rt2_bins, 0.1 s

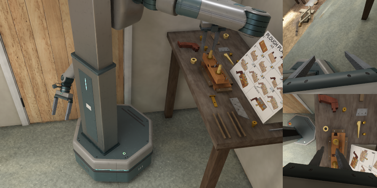R 381 -376 966, 0 -1 -100, 74 -68 0, 49. L -256 251 392, -56 -31 -77, -17 95 -26, 128. Base. Camera -848 -1064 1845, 53 51 -67, 71 -70 3

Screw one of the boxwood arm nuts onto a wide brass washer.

0 131 138 128 127 129 143 157 128 128 128 128 128 128 0 128 128 128
